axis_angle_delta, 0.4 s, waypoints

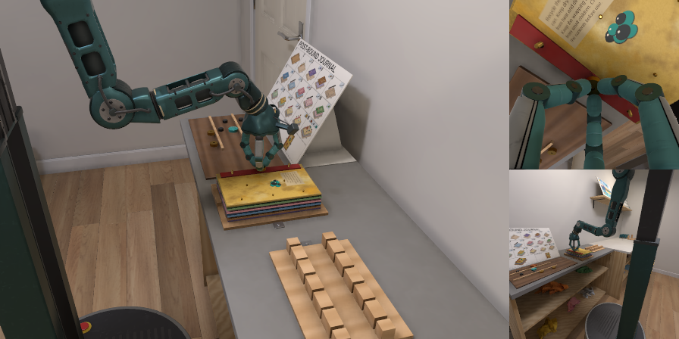R 473 24 80, 0 1 -100, -98 -19 0, 11, tips 0 -13 149, 12 7 149, -12 7 150. Base. Camera 212 -948 630, 21 84 -49, 97 -25 0

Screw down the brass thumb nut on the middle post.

position: 0.2 0.0 -0.4; rotation: -0.91 -0.38 0.13 0.9; gripper: 0.0; thumb: 0.0 -0.2 0.0; index: -0.3 -0.2 -0.2; middle: 0.3 -0.2 -0.3
base: 0.0 0.0 0.0
